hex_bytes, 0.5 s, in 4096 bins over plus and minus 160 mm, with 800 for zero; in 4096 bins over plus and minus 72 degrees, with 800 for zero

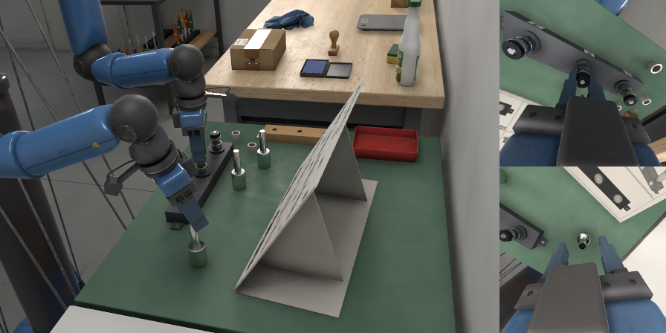R -143 543 703, 26 95 15, 49 0 -87, 56. L -157 583 979, 0 100 0, -1 0 100, 24. Base. Camera 669, -4 54 84, 100 7 0

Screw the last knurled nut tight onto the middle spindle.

8008008008008008006678047FA8057FB7FD9D9A1B800800800
